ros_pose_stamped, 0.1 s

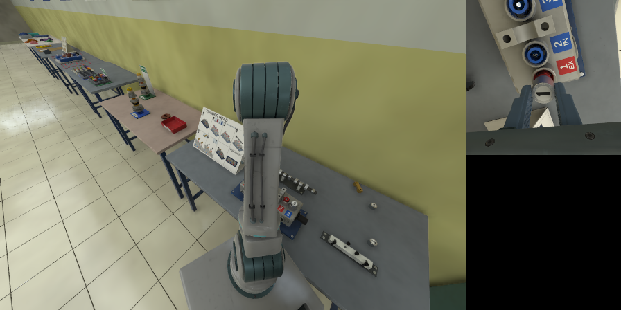R 383 -217 176, 0 -1 -100, -14 99 -1, 27. Base. Head -29 45. Camera -5 110 779, 62 -35 -70, -49 -87 0
pose: {position: {x: 0.3829, y: -0.2172, z: 0.1755}, orientation: {x: 0.068, y: -0.998, z: 0.003, w: 0.001}}
gripper: {position: 0.0268}
base: {forward: 0.0000, left: 0.0000, turn_left: 0.000}
head: {pan: -0.510, tilt: 0.778}

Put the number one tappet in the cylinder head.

pose: {position: {x: 0.3820, y: -0.2167, z: 0.1685}, orientation: {x: 0.073, y: -0.997, z: 0.003, w: 0.001}}
gripper: {position: 0.0000}
